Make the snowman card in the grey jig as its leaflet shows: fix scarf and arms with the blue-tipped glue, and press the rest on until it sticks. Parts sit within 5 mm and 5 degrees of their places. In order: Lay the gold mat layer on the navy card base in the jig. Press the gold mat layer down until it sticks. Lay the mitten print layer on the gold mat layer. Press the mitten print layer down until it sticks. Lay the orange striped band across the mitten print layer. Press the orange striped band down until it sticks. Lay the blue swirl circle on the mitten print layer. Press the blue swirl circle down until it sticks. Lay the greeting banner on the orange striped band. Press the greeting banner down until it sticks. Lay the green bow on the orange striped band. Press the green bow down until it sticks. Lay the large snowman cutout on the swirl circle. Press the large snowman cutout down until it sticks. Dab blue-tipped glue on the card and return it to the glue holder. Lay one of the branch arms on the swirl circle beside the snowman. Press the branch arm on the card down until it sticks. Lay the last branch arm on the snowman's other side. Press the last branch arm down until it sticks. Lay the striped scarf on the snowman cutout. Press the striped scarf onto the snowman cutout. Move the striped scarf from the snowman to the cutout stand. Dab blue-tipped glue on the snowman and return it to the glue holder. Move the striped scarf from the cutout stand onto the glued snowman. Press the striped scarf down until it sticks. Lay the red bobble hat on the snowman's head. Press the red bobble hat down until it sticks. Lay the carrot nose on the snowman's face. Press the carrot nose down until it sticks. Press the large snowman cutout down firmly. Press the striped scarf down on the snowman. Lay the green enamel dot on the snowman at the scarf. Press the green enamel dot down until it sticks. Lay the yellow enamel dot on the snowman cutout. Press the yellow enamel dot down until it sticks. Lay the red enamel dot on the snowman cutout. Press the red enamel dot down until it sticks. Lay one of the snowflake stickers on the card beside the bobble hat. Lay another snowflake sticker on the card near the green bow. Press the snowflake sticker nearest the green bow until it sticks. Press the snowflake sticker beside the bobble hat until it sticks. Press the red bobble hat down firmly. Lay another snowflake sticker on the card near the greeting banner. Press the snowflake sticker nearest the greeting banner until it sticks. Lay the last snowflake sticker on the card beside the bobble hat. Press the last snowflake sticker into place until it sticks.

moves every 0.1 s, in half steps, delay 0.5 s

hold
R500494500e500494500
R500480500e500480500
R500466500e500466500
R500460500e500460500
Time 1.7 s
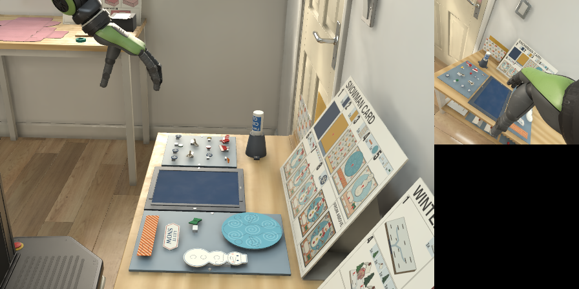C527 R455591514500600500600500505096t515488623i521606624m504606625r487607622e424478481

R500466500e500466500
R500482500
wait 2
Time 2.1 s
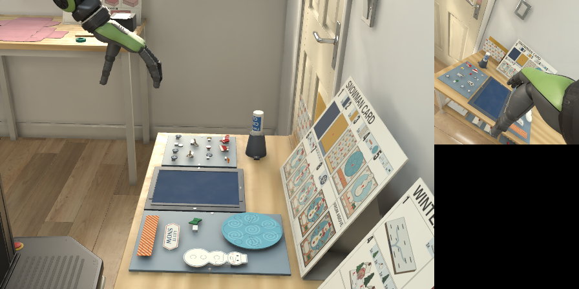C527 R455589514500600500600500505096t515488623i521606624m504606625r487607622e424476481

hold
hold
E499502
E492515
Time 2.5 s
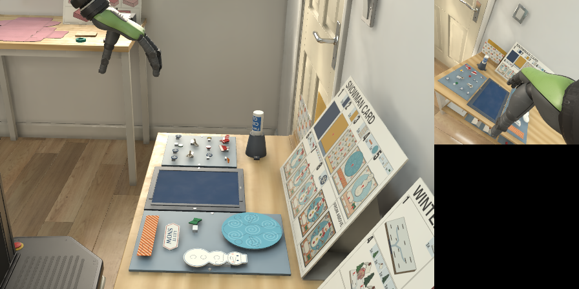C527 R455583514500600500600500505096t515488623i521606624m504606625r487607622e424470481

E481534
E474546
E477540
hold
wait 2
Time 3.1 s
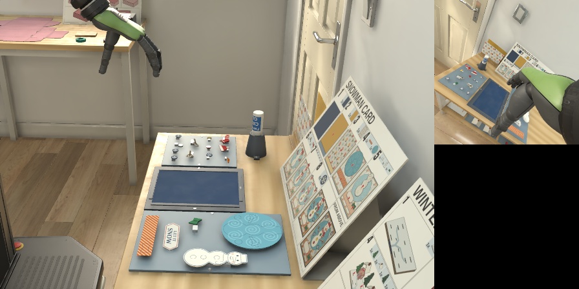C527 R455583514500600500600500505096t515488623i521606624m504606625r487607622e424470481

hold
hold
hold
hold
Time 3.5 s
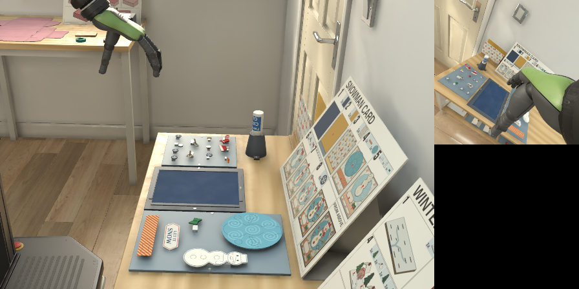C527 R455583514500600500600500505096t515488623i521606624m504606625r487607622e424470481

Ri499500500m500496500
Ri497500500m500476497r500484501
Ri496500500m501450480r500456492
Ri495500500m502445456r502438465
Rm502466457r503453448
Rm501488474r502479458
hold
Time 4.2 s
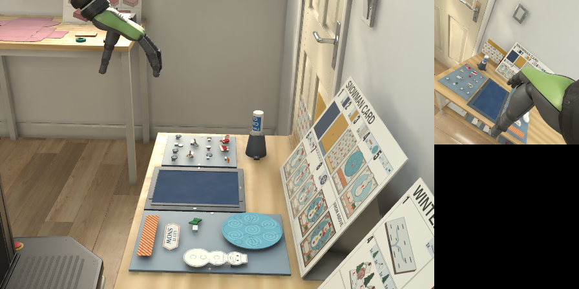C527 R455583514500600500600500505096t515488623i521606624m504605625r487607622e424470481

Rm500499495r500499494
Rr500501496
B502500500
B512500500
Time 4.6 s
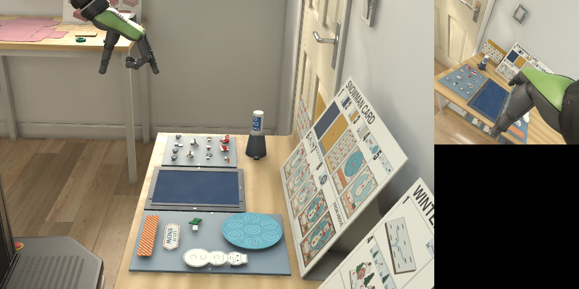C527 R455583514500600500600500505072t515488623i516605624m506546586r489543589e424470481

B527500500
B538500500
B537500500
B525500501
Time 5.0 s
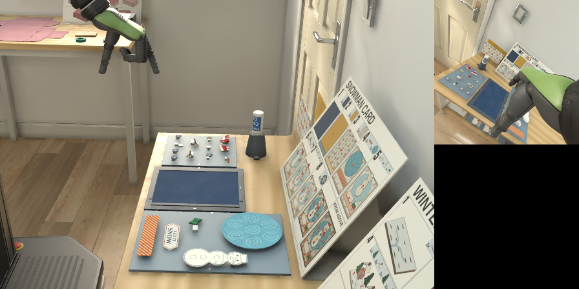C527 R455583514500600500600500505072t515488623i515605624m506544575r490539568e424470481

B510500504
B505500514
B508500530
R502498504 B514501547
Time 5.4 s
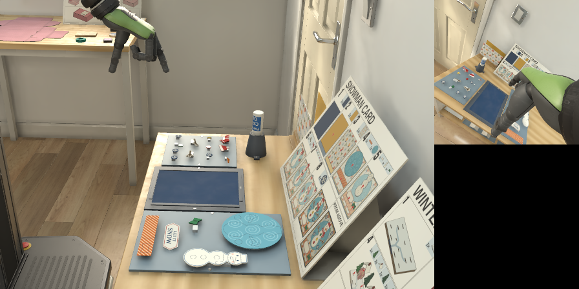C527 R463583515501600500600499505072t515488623i515605624m506543575r490540566e433470481

B518501561
R516506506 B522501569
B523502573
B523502574
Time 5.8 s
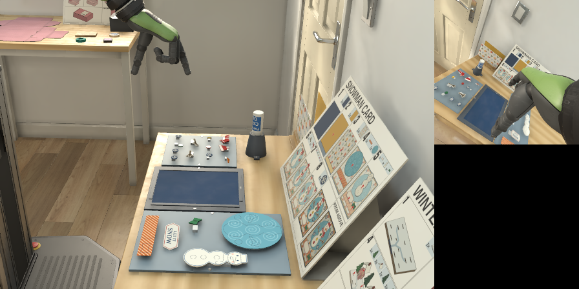C527 R472584517500600500600500506072t515488623i515605624m506543575r490540566e442470483

B521502569
B520501560
B516501551
B512501537
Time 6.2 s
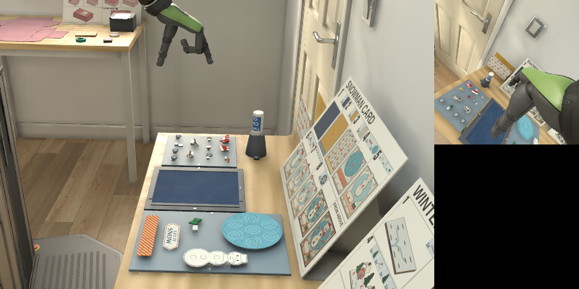C527 R488584536500600500598500522072t515488623i515605624m506543574r490540566e462469498

R496498496 B506500521
hold
hold
hold
